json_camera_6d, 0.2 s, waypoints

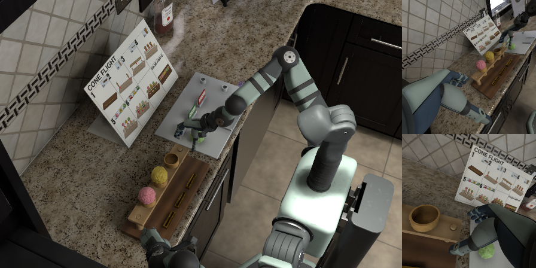R -56 26 1714, -32 78 54, -70 -58 42, 73, tips 12 -4 104, 18 82 106, 3 82 106, -11 83 103. L -102 301 1339, 27 32 91, 71 57 -42, 81, tips 13 10 103, 18 -89 104, 3 -90 105, -11 -90 102. Base. Camera 1506, 2 -61 -79
{"right": {"position": [-0.056, 0.026, 1.714], "rotation": [-0.644, 0.245, -0.725, -0.697, -0.580, 0.422], "gripper": 0.073, "thumb": [0.012, -0.004, 0.104], "index": [0.018, 0.082, 0.106], "middle": [0.003, 0.082, 0.106], "ring": [-0.011, 0.083, 0.103]}, "left": {"position": [-0.102, 0.301, 1.339], "rotation": [0.649, -0.757, 0.076, 0.711, 0.567, -0.416], "gripper": 0.081, "thumb": [0.013, 0.010, 0.103], "index": [0.018, -0.089, 0.104], "middle": [0.003, -0.090, 0.105], "ring": [-0.011, -0.090, 0.102]}, "base": [0.000, 0.000, 0.000]}

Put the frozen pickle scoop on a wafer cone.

{"right": {"position": [-0.031, 0.002, 1.754], "rotation": [-0.689, 0.211, -0.693, -0.641, -0.623, 0.448], "gripper": 0.075, "thumb": [0.012, -0.005, 0.104], "index": [0.018, 0.083, 0.106], "middle": [0.003, 0.083, 0.106], "ring": [-0.011, 0.083, 0.103]}, "left": {"position": [-0.102, 0.300, 1.340], "rotation": [0.649, -0.756, 0.078, 0.711, 0.567, -0.417], "gripper": 0.081, "thumb": [0.013, 0.010, 0.103], "index": [0.018, -0.089, 0.104], "middle": [0.003, -0.089, 0.105], "ring": [-0.011, -0.090, 0.102]}, "base": [0.000, 0.000, 0.000]}
